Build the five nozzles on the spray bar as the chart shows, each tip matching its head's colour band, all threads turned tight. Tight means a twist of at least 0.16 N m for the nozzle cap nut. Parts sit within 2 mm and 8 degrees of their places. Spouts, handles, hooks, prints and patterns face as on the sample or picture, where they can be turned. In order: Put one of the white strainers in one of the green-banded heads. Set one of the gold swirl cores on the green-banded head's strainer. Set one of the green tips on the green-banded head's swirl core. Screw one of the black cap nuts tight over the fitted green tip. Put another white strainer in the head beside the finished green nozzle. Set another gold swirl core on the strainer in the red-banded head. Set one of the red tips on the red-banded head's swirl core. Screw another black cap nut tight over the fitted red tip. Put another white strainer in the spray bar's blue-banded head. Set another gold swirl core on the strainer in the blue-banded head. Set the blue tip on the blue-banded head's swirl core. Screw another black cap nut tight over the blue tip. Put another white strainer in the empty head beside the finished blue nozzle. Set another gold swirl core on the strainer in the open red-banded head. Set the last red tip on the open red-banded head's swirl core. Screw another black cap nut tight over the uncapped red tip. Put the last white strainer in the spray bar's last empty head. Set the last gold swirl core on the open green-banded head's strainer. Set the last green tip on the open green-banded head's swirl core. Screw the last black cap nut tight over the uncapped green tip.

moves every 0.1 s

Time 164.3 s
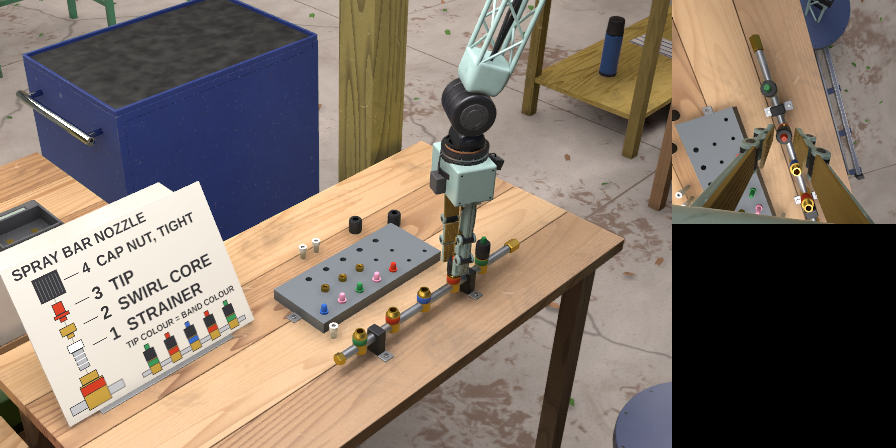C535 R560785632500600500534500406039e608593640

R500500500500472500500
R500500500500462500500
R500500500500458500500
R500500500500458500500
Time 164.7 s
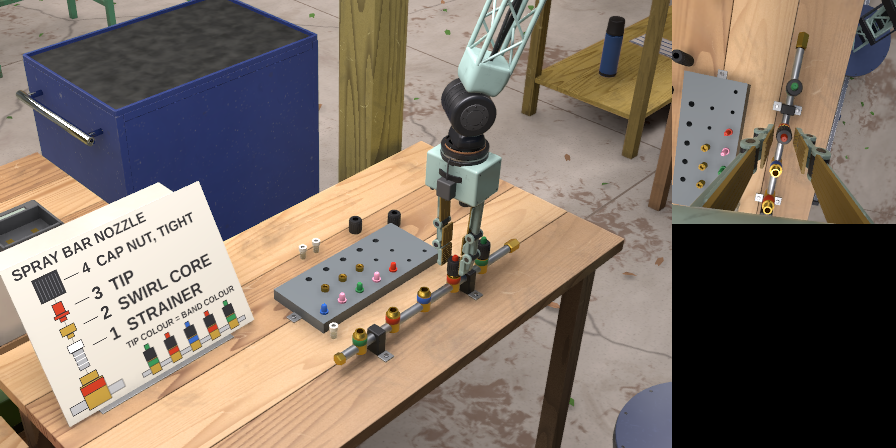C535 R560785632500600500579500439039e608593639

R500500500500459500500
R500500500500460500500
R500500500500460500500
R500500500500460500500
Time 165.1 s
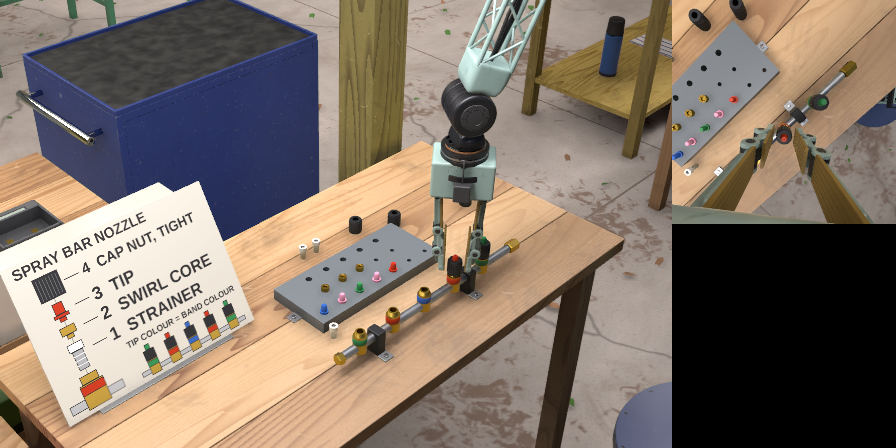C535 R560785632500600500600500495039e608593639

R500500500500460500500
R500500500500460500500
R500500500500460500500
R500500500500460500500
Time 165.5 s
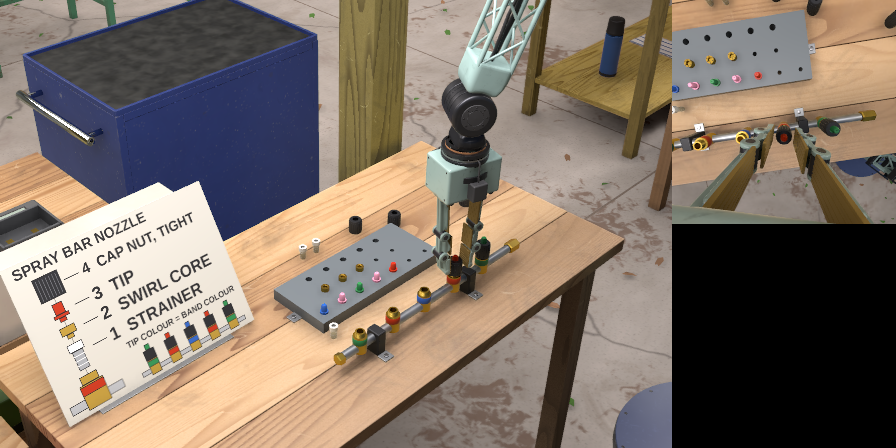C535 R560785632500600500585500552039e608593639

R500500500500459500500
R500500500500459500500
R500500500500460500500
R500500500500460500500
